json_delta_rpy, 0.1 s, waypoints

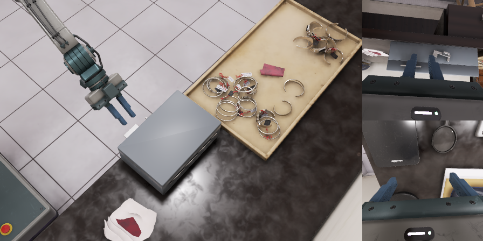R 723 -239 171, 0 0 -100, 0 100 0, 110. L 452 547 60, 77 1 -64, -1 100 0, 24. Camera 918 251 1029, -31 36 -88, 74 67 1

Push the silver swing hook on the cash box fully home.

{"right": {"position": {"x": 0.7, "y": 0.0, "z": -0.4}}, "left": {"position": {"x": 0.9, "y": 63.2, "z": -22.1}, "rotation": {"roll": -0.1, "pitch": 0.0, "yaw": 0.4}, "grip": 0.00}}
